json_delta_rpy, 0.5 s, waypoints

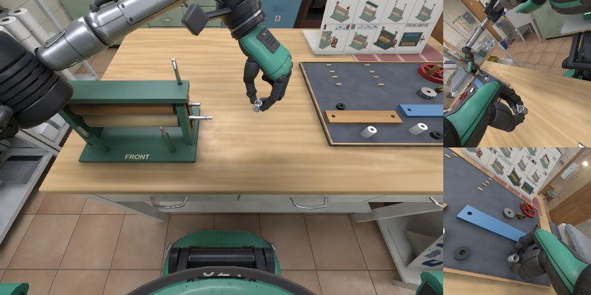R 445 -688 32, 1 -1 -100, 97 -25 1, 13, tips 15 30 125, 24 59 126, 6 58 125, -10 40 67, -21 39 60. L 453 -85 114, 1 -1 -100, 51 86 0, 6, tips 15 -34 124, 23 -60 126, 6 -51 123, -10 -43 56, -22 -42 51. Base. Head 0 46. Camera 180 0 379, 50 0 -86, 0 -100 0

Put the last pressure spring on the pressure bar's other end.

{"right": {"position": {"x": -0.8, "y": -0.1, "z": 7.4}, "grip": 0.00, "thumb": {"thumb_x": 1.2, "thumb_y": 10.7, "thumb_z": -3.1}, "index": {"index_x": -1.1, "index_y": -5.6, "index_z": -2.0}, "middle": {"middle_x": 0.0, "middle_y": -3.1, "middle_z": -1.2}, "ring": {"ring_x": 0.0, "ring_y": 0.0, "ring_z": -3.0}, "little": {"little_x": 0.5, "little_y": 0.0, "little_z": -2.5}}, "left": {"position": {"x": -0.2, "y": 3.3, "z": 6.6}, "rotation": {"roll": 0.0, "pitch": 0.0, "yaw": 0.5}, "grip": 0.00, "thumb": {"thumb_x": 3.1, "thumb_y": -12.3, "thumb_z": -4.0}, "index": {"index_x": -1.8, "index_y": 12.7, "index_z": -4.7}, "middle": {"middle_x": 0.0, "middle_y": 0.0, "middle_z": -0.1}, "ring": {"ring_x": -0.1, "ring_y": -0.3, "ring_z": -0.1}, "little": {"little_x": 0.4, "little_y": 0.0, "little_z": 0.0}}}
